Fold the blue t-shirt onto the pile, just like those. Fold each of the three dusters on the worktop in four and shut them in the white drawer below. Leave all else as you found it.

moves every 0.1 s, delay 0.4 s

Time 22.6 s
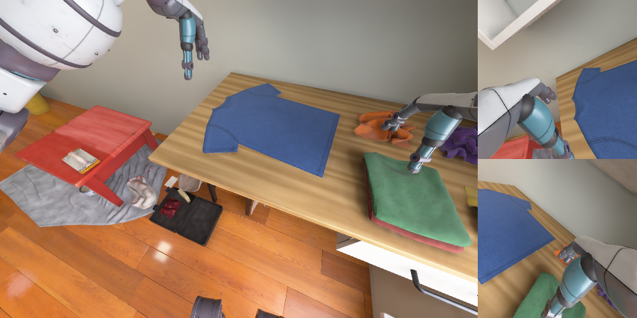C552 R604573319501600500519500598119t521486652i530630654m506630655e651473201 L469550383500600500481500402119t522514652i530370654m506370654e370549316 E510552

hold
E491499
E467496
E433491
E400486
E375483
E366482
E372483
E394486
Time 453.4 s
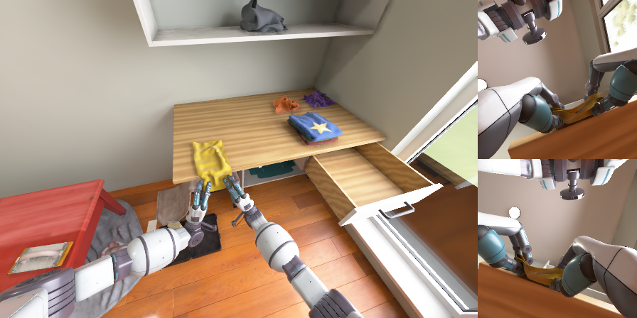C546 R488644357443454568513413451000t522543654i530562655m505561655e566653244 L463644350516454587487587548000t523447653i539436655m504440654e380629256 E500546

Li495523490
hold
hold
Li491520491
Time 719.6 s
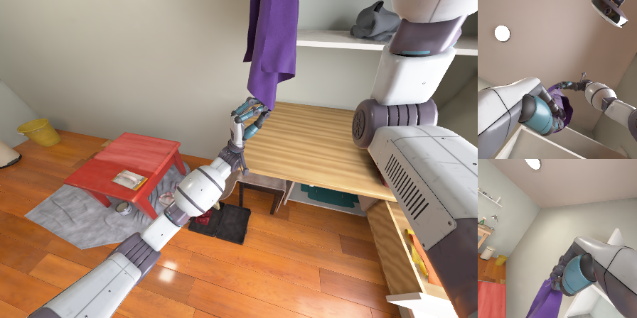C546 R518467366455576546447436555000t520546654i531561654m506561653e585552327 L522560363580444520554583514000t521452654i530436655m506440654e422636279 E500546

L500499501
hold
L500499500
L500499500
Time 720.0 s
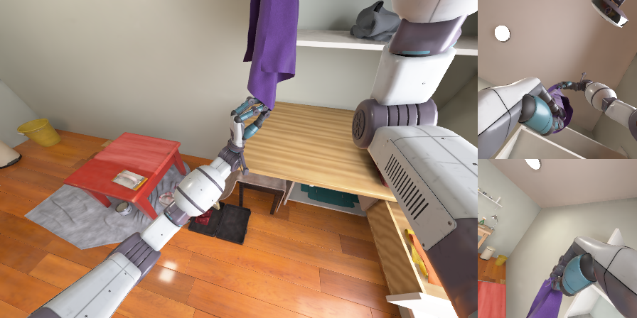C546 R518467366455576546447436555000t520546654i531561654m506561653e585552327 L522560363580444520554583514000t521452654i530436655m506440654e422636279 E500546

hold
L500499500
L500499500
hold
L500499500
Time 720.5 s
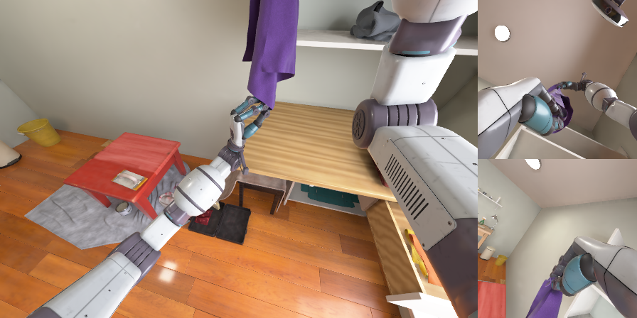C546 R518467366455576546447436555000t520546654i531561654m506561653e585552327 L522559364580444520554583514000t521452654i530436655m506440654e422636279 E500546

hold
hold
hold
hold
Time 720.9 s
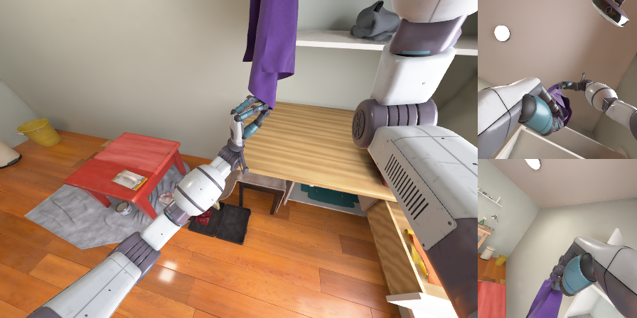C546 R518467366455576546447436555000t520546654i531561654m506561653e585552327 L522559364580444520554583514000t521452654i530436655m506440654e422636279 E500546

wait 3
R504505499501501500500 L495497505498499501500
R509511499502501501500 L491493510497497502500
R512514498502501502500 L489491513497496503500
R513515499502502502500 L489491514498496503500
R514516499502502501500 L487491515498496503500
R513517498502502501500 L487490515497495503500
R514518498502502502500 L487489516496495503500
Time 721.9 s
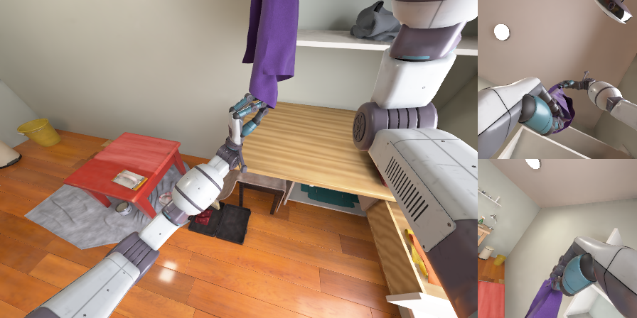C546 R519469366455576548447435554000t520546654i531561654m506561653e587555326 L521558366581445523553584513000t521452654i530436655m506440654e421635280 E500546

R515519498502503502500 L487488516496495503500
R516519498503503502500 L488488516496495504500e488493504
R515519498503502502500 L489488516496494504500e488493504
R515521498503502502500 L488487517496494504500e491494504
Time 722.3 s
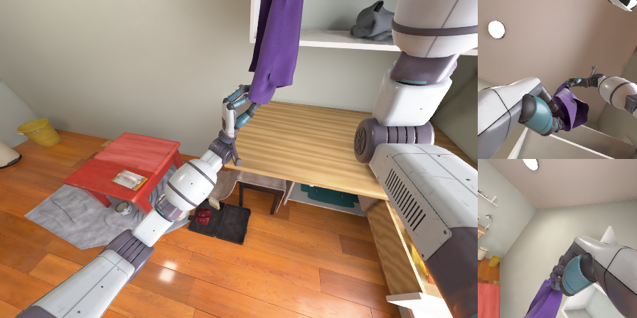C546 R524475365455573552450432553000t520546654i531561654m506561653e590563323 L516554372581450530548587514000t521452653i530436655m506440654e417633281 E500546

R515522498503503502500 L488486516496494504500
R516522498503503502500e505530486 L489486515496494504500
R515521498503503502500e503530485 L490486515496494504500
R515522498503503502500e504531483 L491485516496493505500
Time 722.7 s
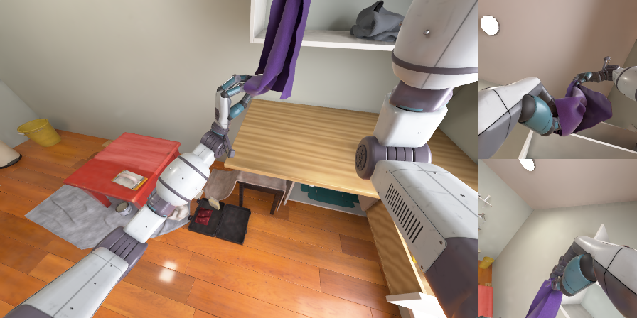C546 R531483364455569556455428552000t520546654i531561654m506561653e595574319 L511549380581456538542590512000t521452653i530436655m506440654e412630282 E500546

R514523498503503502500 L492484515496493505500
R513524498503503502500 L493485513495493505500
R513523498504503502500 L493484512495493504500
R512523498504503502500 L494484511495493504500
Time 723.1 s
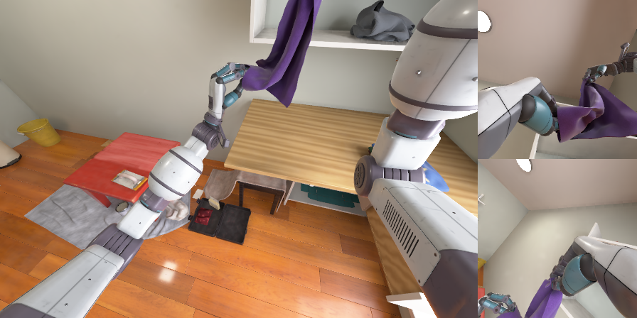C546 R537491364455565561459424550000t520546654i531561654m506561653e597587313 L507543387580464547536593510000t521452653i530436655m506440654e409628284 E500546

R511523498503504503500 L495484510495493505500
R509523499503504503500e493531479 L496484508495493505500
R507523498504503503500 L497483506495493505500
R505523499504503502500 L499483505495493505500
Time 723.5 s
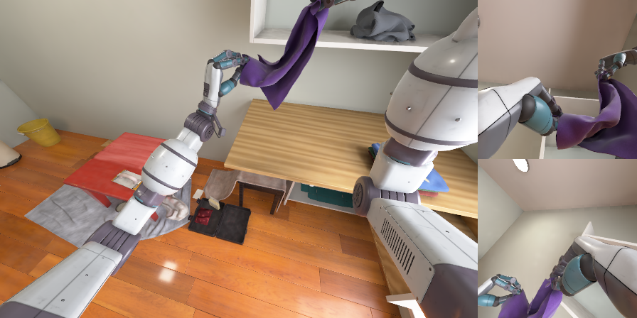C546 R543501363456560567464420548000t520546654i531561654m506561653e599600304 L504537393578472557528596508000t521452653i530436655m506440654e408626286 E500546

R505522498504504502500 L500482503496493505500
R504522499504504503500 L501483502496493505500
R502523499504503503500 L502483501496494504500
R501523499503503502500e484528475 L503483500496494504500
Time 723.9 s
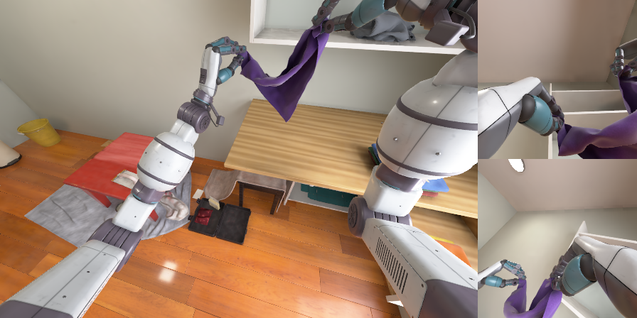C546 R547510363457555572469416545000t520546654i531561654m506561653e596613295 L502531397573482566521598503000t521452653i530436655m506440654e410626287 E500546

R502522499504504502500e483526475 L505483500496494504500
R502521499504504503500e483526474 L506483499496494504500
R502522499504504503500e484524473 L507483499496494504500
R501521499504503502500e483522472 L508483499496494504500
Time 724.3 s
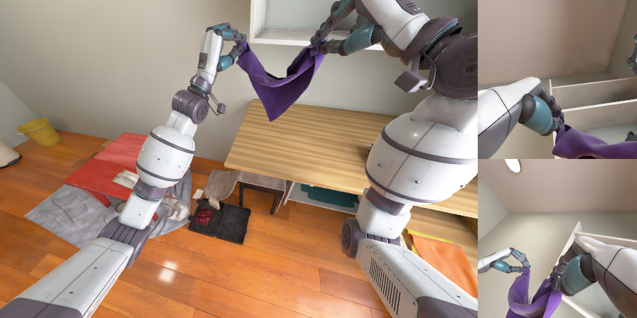C546 R548519362458549577475413542000t520546654i531561654m506561653e592625285 L502524399568491573514599499000t521452653i530436655m506440654e416626290 E500546

R501520499504503502500e483521472 L510483498496494504500
R501519499503503503500e486519472 L511483498496495504500
R501520499503503503500e497517469 L511484498497495504500
R501519499504503502500e507513467 L512484497497495504500
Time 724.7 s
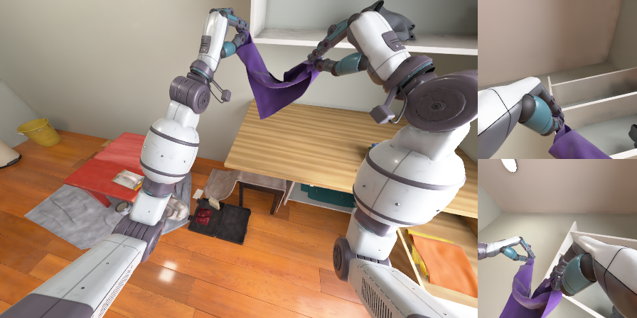C546 R549527362461543581480410538000t520546654i531561654m506561653e585636274 L504517399562499579508600495000t521452653i530436655m506440654e426626293 E500546

R501519499504503502500e503513468 L514484497496494504500e524491512
R501517499503503502500e495512472 L515484496496494504500e516487514
R500517500503503502500e498510472 L515484496497495503500e507484515
R499516500503503502500e503508472 L514485497497496503500e502482516
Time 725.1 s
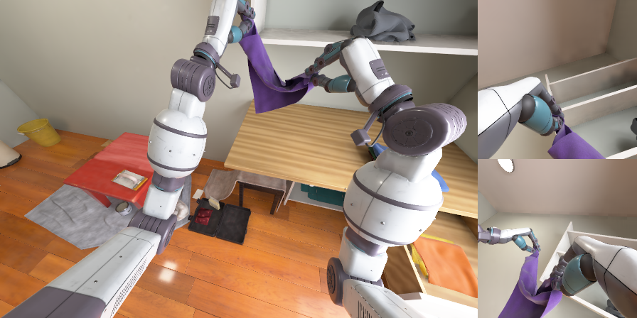C546 R549536362463537585485407534000t520546654i531561654m506561653e580644262 L508511398556507583503599490000t521451653i530436655m506440654e436624297 E500546

R500516499503503503500e503508473 L515486497497496503500e500481517
R501515499503503503500e497508476 L516486496497495504500e499480517
R501515499503503502500e492508478 L516486495497495504500e497478518
R500513500503502501500e494506480 L516486495497496503500e495476518
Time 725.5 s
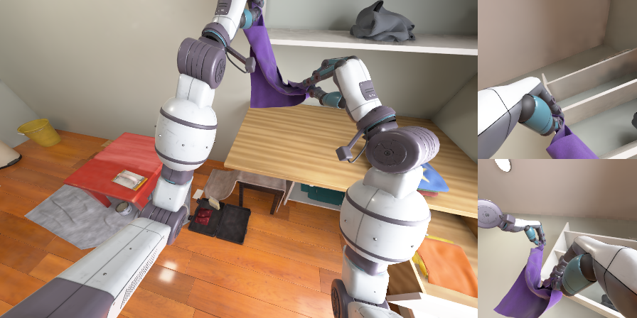C546 R550543362466532588489405530000t520546654i531561654m506561653e581649250 L514504397548514586499599485000t521451653i530436655m506440654e443619302 E500546

R499513500503502501500e500504481 L516488496497497503500e493475517
R500512500503502502500e503503482 L515489496498497503500e492474517
R500512500502502502500e503503483 L515489496498497503500e491474517
R500510500502502502500 L514489496498497502500e491472516
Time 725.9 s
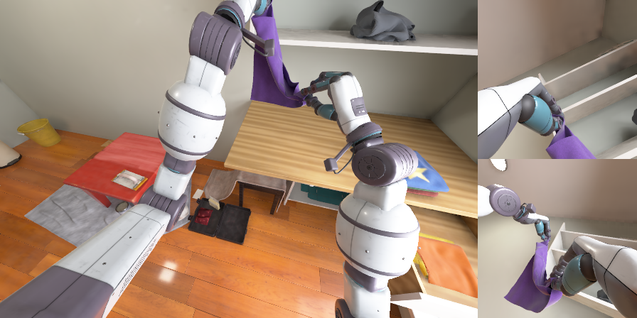C546 R550549361469527591493404526000t520546654i531561654m506561653e580652240 L520499396542520589495598481000t521451653i530436655m506440654e443610309 E500546

R500508500502502501500 L513490496498497502500e492473514
R500506500 L507495498e494483509
Le497493504
hold
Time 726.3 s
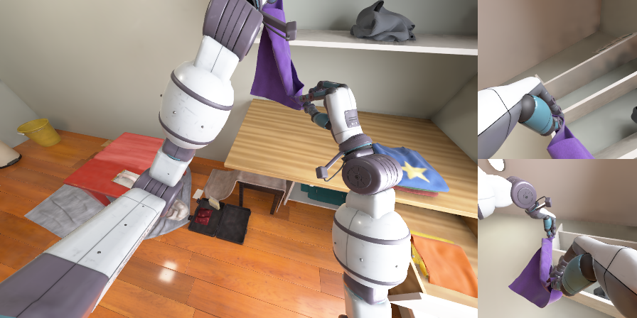C546 R550554361471523593496403522000t520546654i531561654m506561653e580653232 L526495394537524590492597477000t521451653i530436655m506440654e440600316 E500546

hold
hold
hold
Rt505529489i497484493m500496498
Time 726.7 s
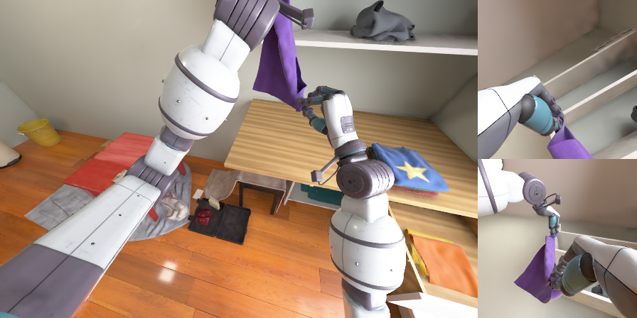C546 R550556362472521594497402521000t520546654i531561654m506561653e579654229 L529492393534526590491596475000t521451653i530436655m506440654e438593320 E500546

Rt503509496i498505501m499511501
Rt503484499i501526501m499525502
Rt504473501i503531501m500529502
Rt502471501i501526499m500520500
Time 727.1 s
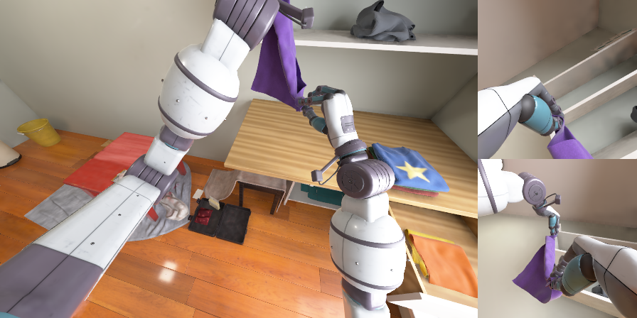C546 R550556362472521594497402521000t520546654i531561654m506561653e579654229 L529492393534526590491596475000t521451653i530436655m506440654e438593320 E500546

Rt500485500i500515499m500513500
Ri500506499
Rm500504500
hold
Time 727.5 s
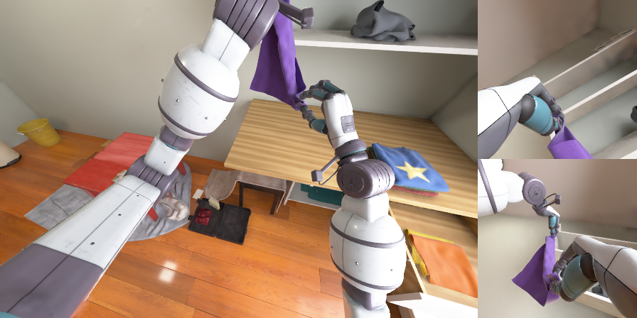C546 R550556361472521594497402521030t521534653i530583656m505584655e579654229 L529492393534526590491597475000t521451653i530436655m506440654e438593320 E500546

hold
hold
hold
hold
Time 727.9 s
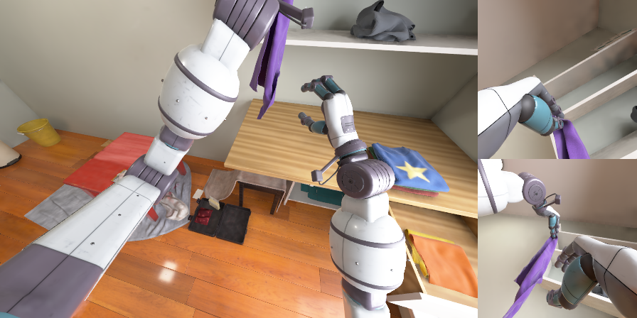C546 R550556361472521594497402521058t522519653i530597655m505597655e579654229 L529492393534526590491597475000t521451653i530436655m506440654e438593320 E500546

hold
hold
hold
R499501499501500500500
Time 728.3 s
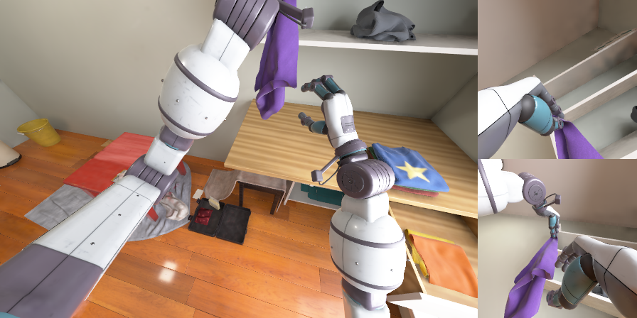C546 R550556361472521594497402521059t522518653i530597655m506597655e579654229 L529492393534526590491597475000t521451653i530436655m506440654e438593320 E500546

R499503498503501500500
R499505496504503501500
R498506495506503501500
R497507495507503500500
